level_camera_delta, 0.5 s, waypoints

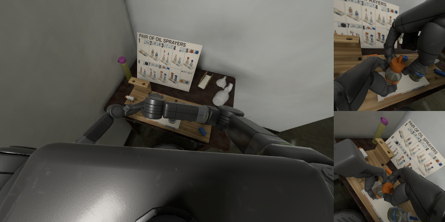R -72 546 287, -1 100 0, -8 0 100, 29, tips 14 25 124, 24 69 126, 6 70 125, -10 42 56, -22 42 51. L -75 616 291, 71 67 -24, -32 0 -95, 40, tips 15 -18 125, 24 -72 126, 8 -72 126, -10 -43 56, -22 -42 51. Base. Head 4 64. Camera 1427, 0 90 44, 100 0 0

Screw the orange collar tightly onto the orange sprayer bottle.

R500501500500526498504t499497500i500503500m500503500r500500500l500500500 L501501500500500500486t503457484i497523493m498523491r500500500l500500500 B500500500
